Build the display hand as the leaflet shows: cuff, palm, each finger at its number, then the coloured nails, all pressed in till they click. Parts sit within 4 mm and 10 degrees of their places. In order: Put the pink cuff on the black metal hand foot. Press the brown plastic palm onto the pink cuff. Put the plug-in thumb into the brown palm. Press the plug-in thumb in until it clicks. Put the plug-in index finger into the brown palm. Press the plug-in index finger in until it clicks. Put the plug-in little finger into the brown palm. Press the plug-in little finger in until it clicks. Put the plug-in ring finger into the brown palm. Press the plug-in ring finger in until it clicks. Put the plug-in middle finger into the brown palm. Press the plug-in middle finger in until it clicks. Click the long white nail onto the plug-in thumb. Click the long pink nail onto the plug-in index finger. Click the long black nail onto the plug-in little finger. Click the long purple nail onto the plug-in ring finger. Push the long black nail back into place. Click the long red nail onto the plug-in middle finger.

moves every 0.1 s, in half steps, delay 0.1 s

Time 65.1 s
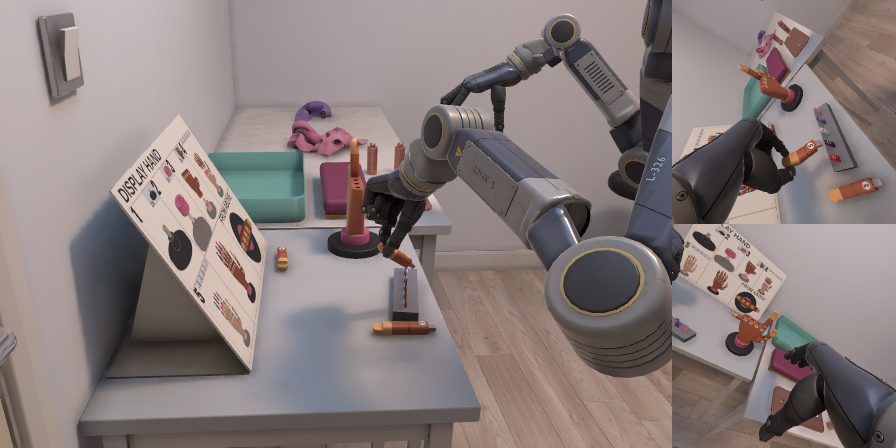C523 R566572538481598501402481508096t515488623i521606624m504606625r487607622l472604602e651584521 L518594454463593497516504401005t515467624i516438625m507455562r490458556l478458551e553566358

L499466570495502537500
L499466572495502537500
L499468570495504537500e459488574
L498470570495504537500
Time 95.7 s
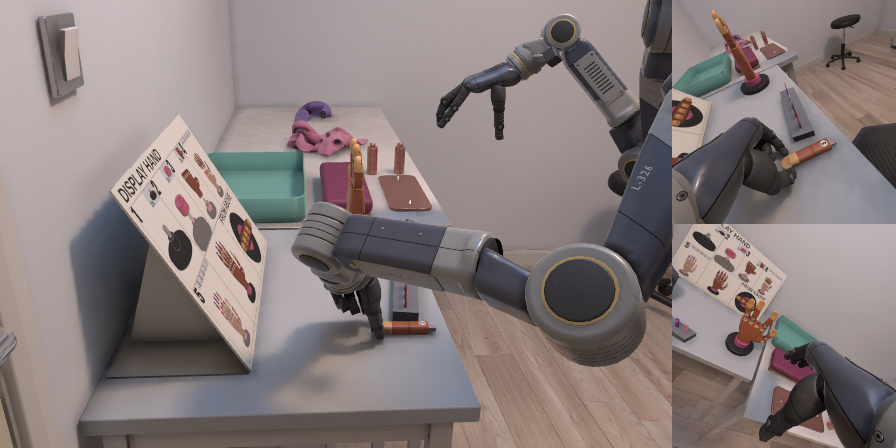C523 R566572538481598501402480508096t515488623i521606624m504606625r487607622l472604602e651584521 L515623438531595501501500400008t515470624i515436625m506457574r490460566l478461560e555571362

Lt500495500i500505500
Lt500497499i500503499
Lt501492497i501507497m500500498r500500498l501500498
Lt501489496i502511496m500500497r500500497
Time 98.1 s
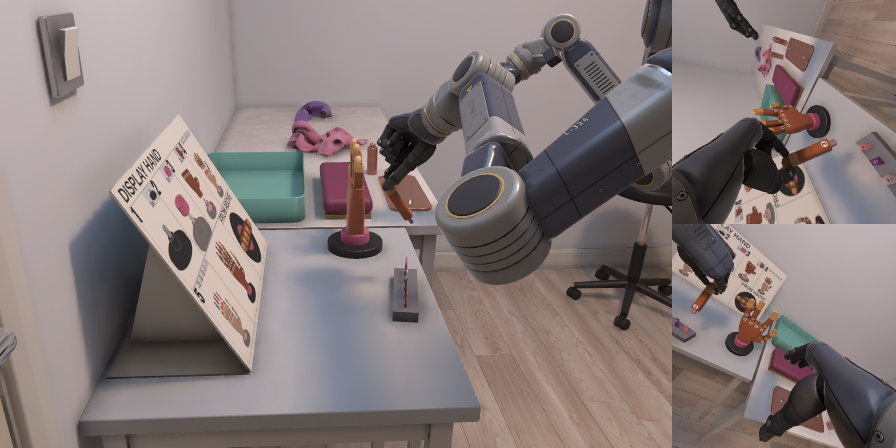C523 R566572538481598501402481508096t515488623i521606624m504606625r487607622l472604602e651584521 L521579485436577497504499400005t515467624i516438625m507455563r490458556l478458551e537560388

L506476575499498536500
L504478574499500538500e492474585
L500480575499500538500e496470580
L494480574499500536500
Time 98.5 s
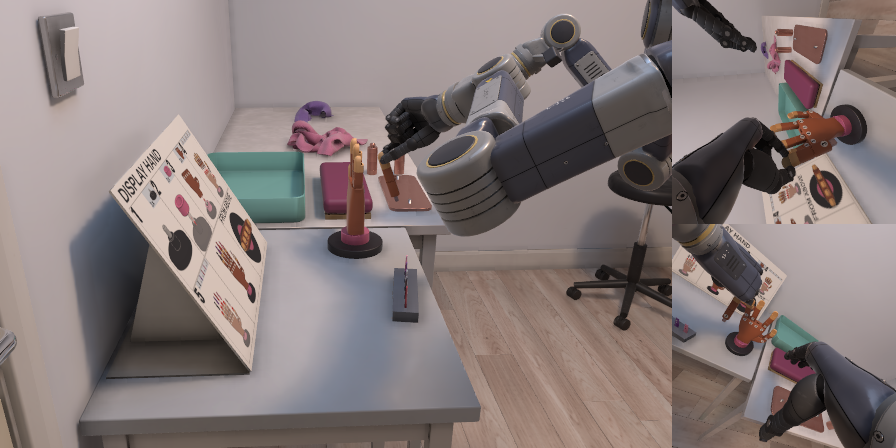C523 R566572538481598501402481508096t515488623i521606624m504606625r487607622l472604602e651584521 L521574502417556495506499400005t515467624i516438625m507455563r490458556l478458551e536554407

L489480570498500533500
L483484562499500532500
L483488547500500528500
L483492528499502519500
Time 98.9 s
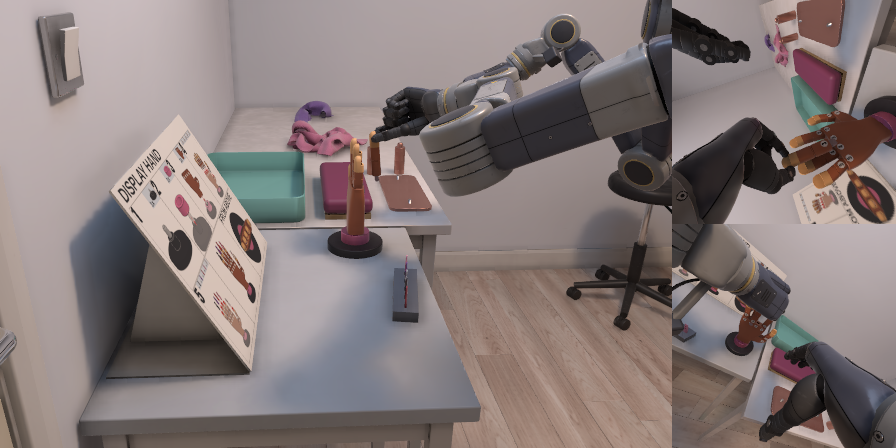C523 R566572538481598501402480508096t515488623i521606624m504606625r487607622l472604602e651584521 L517569516407535494507500400005t515467624i516438625m507455563r490458556l478458551e539550421

L489496513499502508500
hold
L501500498502500501500
hold
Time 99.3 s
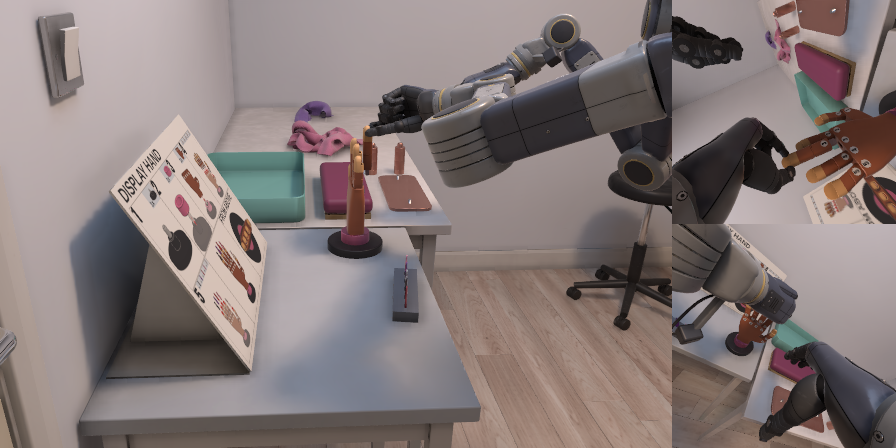C523 R566572538481598501402480508096t515488623i521606624m504606625r487607622l472604602e651584521 L516569519405531494506500400005t515467624i516438625m507455563r490458556l478458551e539549422

hold
L495500496
L489500496
L485502494502502501500
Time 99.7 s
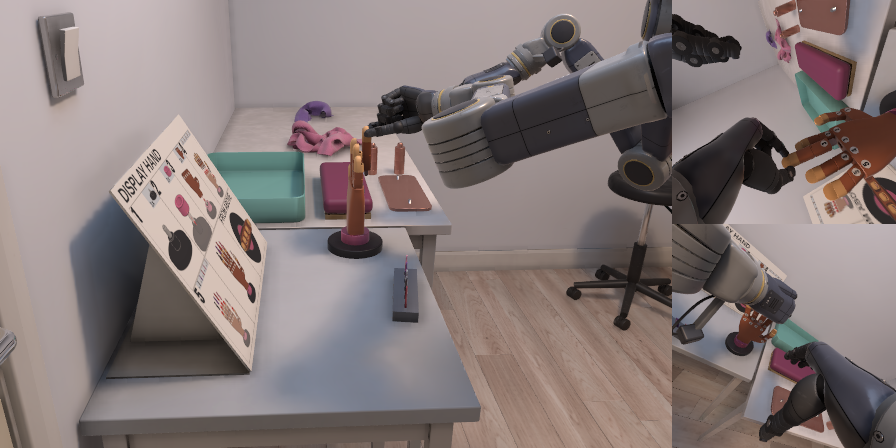C523 R566572538480598501402480508096t515488623i521606624m504606625r487607622l472604602e651584521 L514569519405531495506501400005t515467624i516438625m507455563r490458556l478458551e539550422

L483504494
L483504494501502503500
L485504494
L493508495502500501500
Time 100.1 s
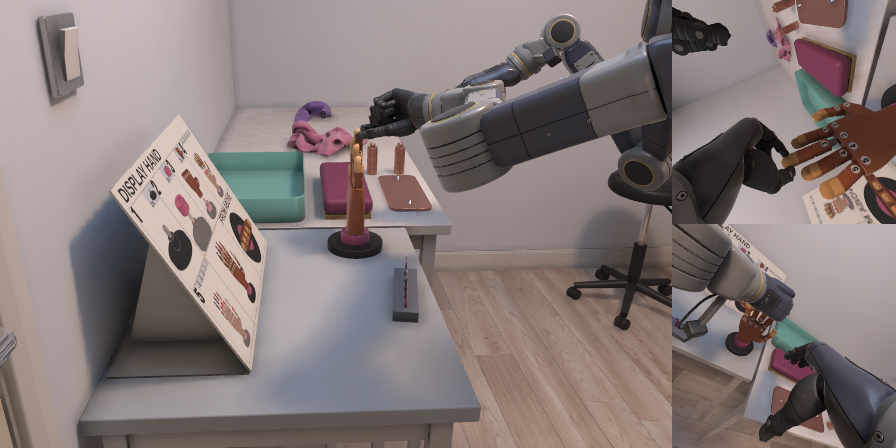C523 R566572538481598501402480508096t515488623i521606624m504606625r487607622l472604602e651584521 L510570518405530496505501400005t515467624i516438625m507455563r490458556l478458551e538550419

L499508497
L501506498
L503504499
L503502497
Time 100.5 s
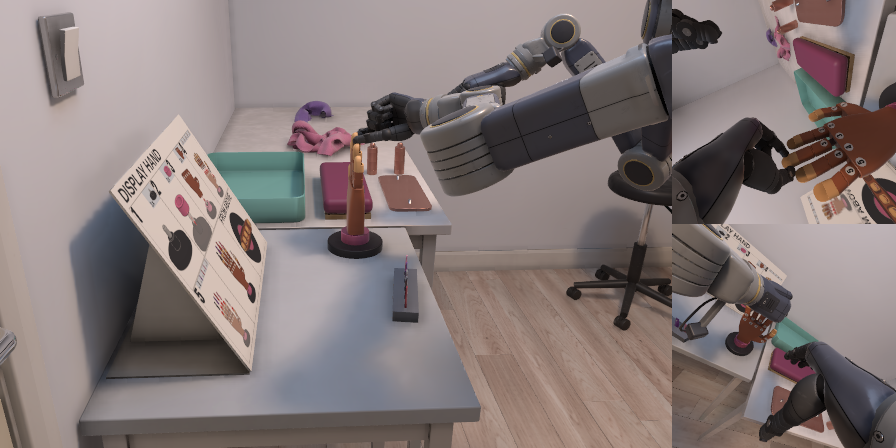C523 R566572538481598501402480508096t515488623i521606624m504606625r487607622l472604602e651584521 L510572518405530496505502400005t515467624i516438625m507455563r490458556l478458551e539551419

hold
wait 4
L502498494
hold
hold
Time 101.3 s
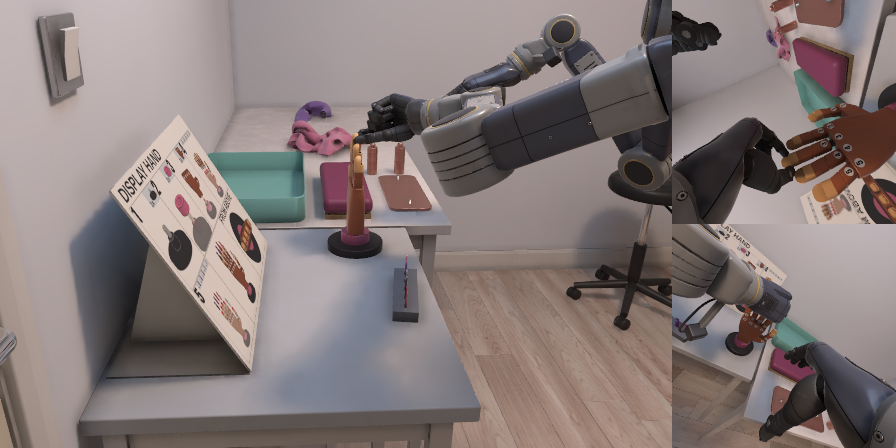C523 R566572538481598501402480508096t515488623i521606624m504606625r487607622l472604602e651584521 L510572518405530496505502400005t514467624i516438625m507455563r490458556l478458551e539551419

hold
Lt501495499i500505499
L500498496t500501500i500501500
L500496496t500502500i500499500
L501494496t500504500i500498500
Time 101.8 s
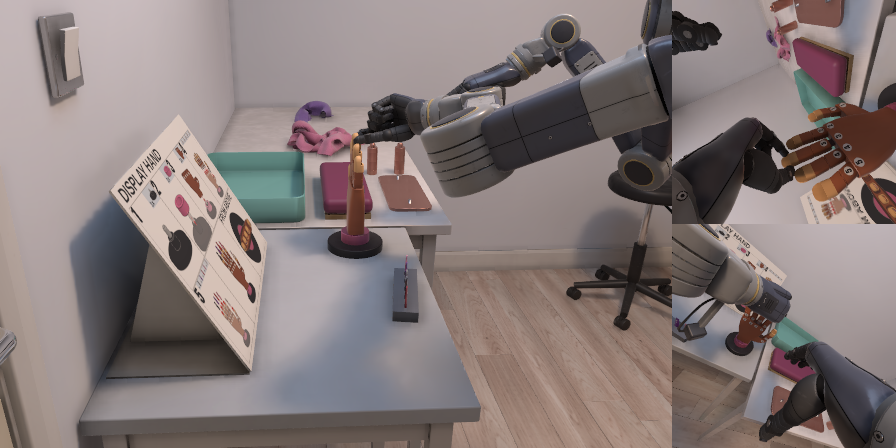C523 R566572538480598501402480508096t515488623i521606624m504606625r487607622l472604602e651584521 L510572518405530496505502400006t514467624i515436626m507455563r490458556l478458551e539551419

L501488496t500503500e495490502
L501482496e493486502
L500482487t500502500m500501503r500501502l500501502
L500488478t501502500m500500504r500501504l500501503
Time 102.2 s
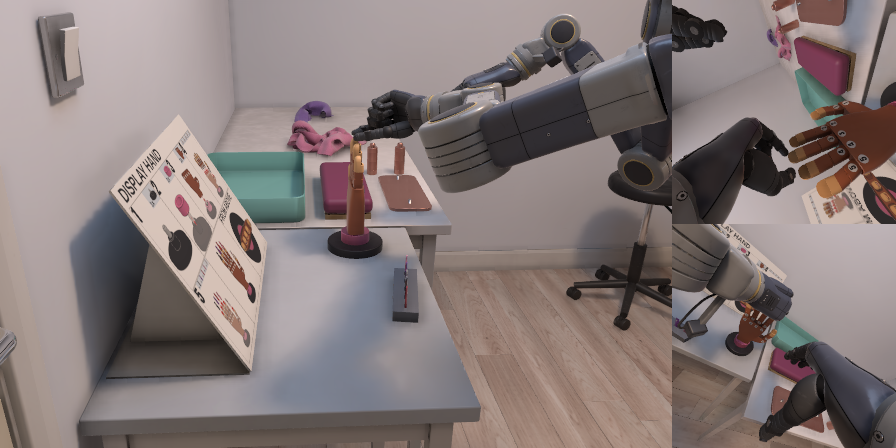C523 R566572538481598501402480508096t515488623i521606624m504606625r487607622l472604602e651584521 L510570517405530496505502400010t514470624i515434626m507455563r490458556l478458551e537549418

L500498477m500501508l501502506
L500506478r500501506l500501504
L501512485m500500504l500500503
L502518494m500500502r500501505l500500502
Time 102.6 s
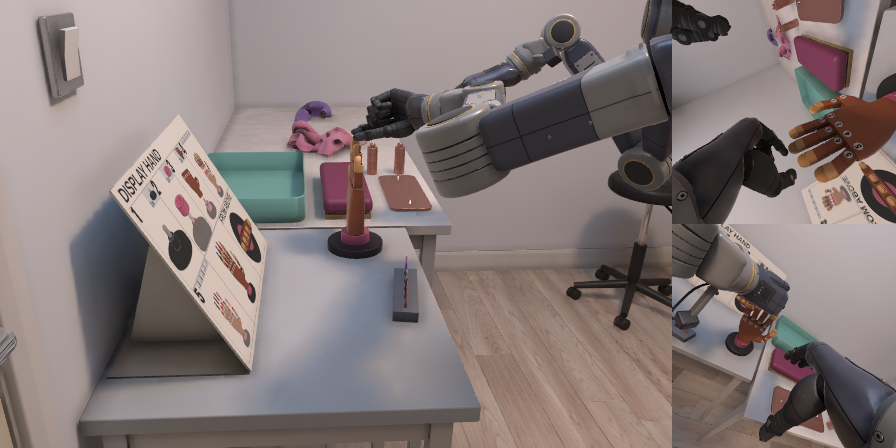C523 R566572538481598501402480508096t515488623i521606624m504606625r487607622l472604602e651584521 L510570513405530496505502400011t515472624i515434626m507457570r490459562l478460556e536551414

L501522498m500500502r500500502
L501528498r500500502
L501532498i501502499m499500502l501500501
L501536498i501504499
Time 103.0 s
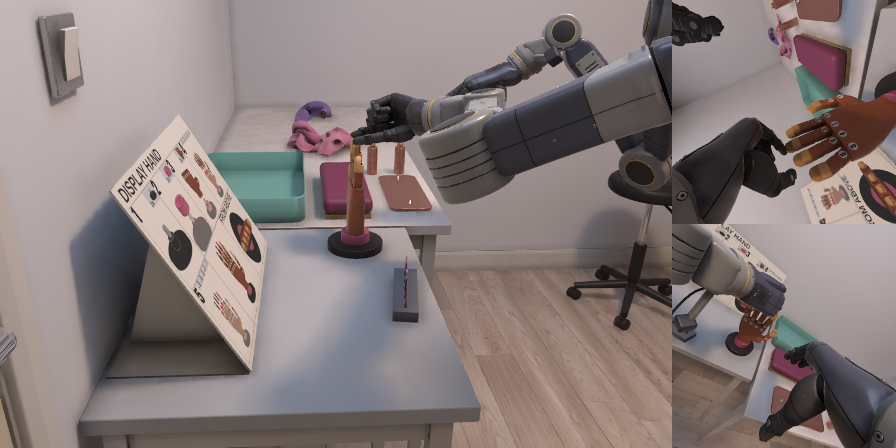C523 R567572537480598501402480508096t515488623i521606624m504606625r487607622l472604602e651584521 L510571513404528497505504400013t515472624i514431626m507457572r490460565l478460558e537552414

hold
Li501505499m500500501l500501501
L501534498i501506499
hold
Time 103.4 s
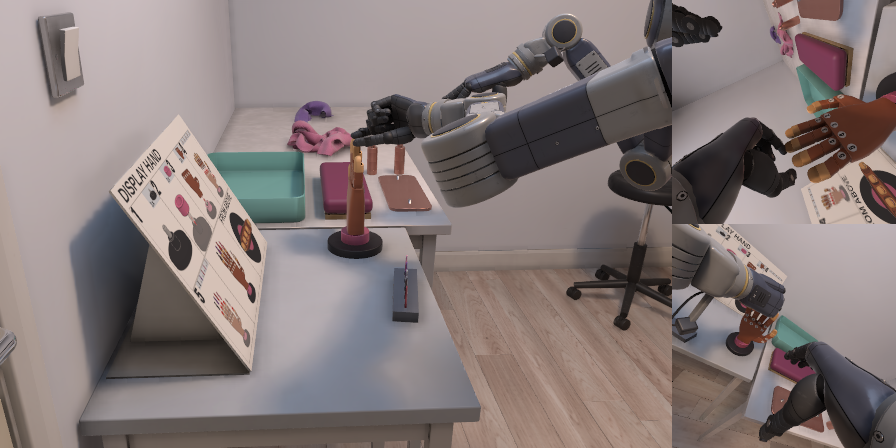C523 R567572537480598501402480508096t515488623i521606624m504606625r487607622l472604602e651584521 L510571513404528497505506400012t515472624i514431625m506457574r490460566l479461559e537553414

Li502507499
Ri499500500m500493500r500499500
Ri497500500m500467494r500480501l501492504 Li502508499
Ri495500500m501444473r501448487l503463506 Li502508499
Ri495500500m502448456r502437457l507439486
Rm502471460r502457447l507445457 Li502508499
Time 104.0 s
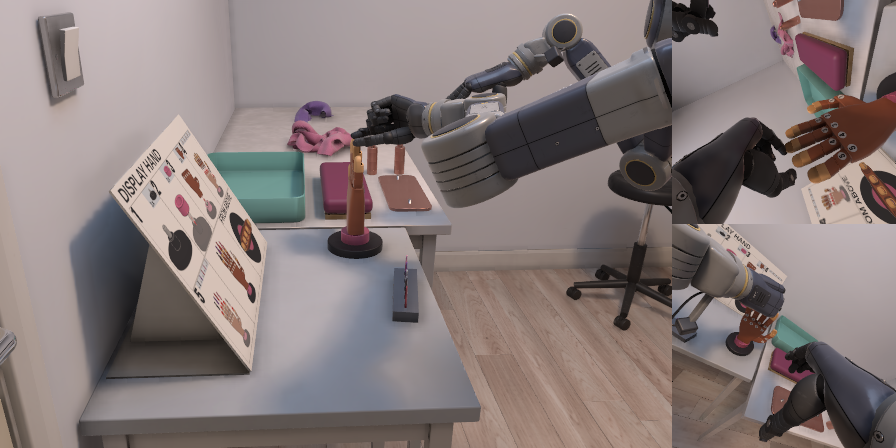C523 R567572537480598501402480508080t515488623i517605624m505561610r488569617l473581609e651584521 L510571513404527497505506400012t515472624i514433626m506457574r490460566l479461559e537553414

Rm501491477r502484459l505472453 Li502508499
Rm501497492r501498486
Rm500499494r500500498l500501493 Li502508498
Rm500500496r500500498l500500498 Li502508498
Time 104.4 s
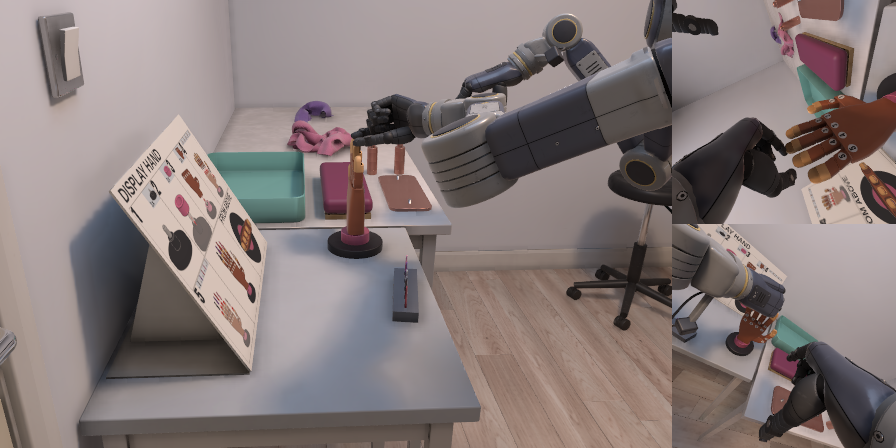C523 R567572537480598501402480508071t515488623i515605624m506543578r490540569l479539562e651584521 L510571513404527497504506400011t515472624i515434626m506457574r490460566l479461559e537553414

Rt500504501i500491502r500501497l500500498
Rt500512502i500483502r500500497 L501528496
Rt500511501i500484501 L501522496
Rt500513500i500489500 L501508496
